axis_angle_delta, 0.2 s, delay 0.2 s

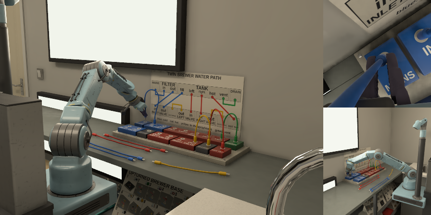R 756 239 93, 54 -24 -80, -41 -91 0, 12. Base. Camera -575 -856 474, 79 58 -19, 59 -81 2

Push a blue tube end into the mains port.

position: -0.1 -0.1 -0.4; rotation: 0.42 0.91 0.00 1.3; gripper: 0.0
base: 0.0 0.0 0.0
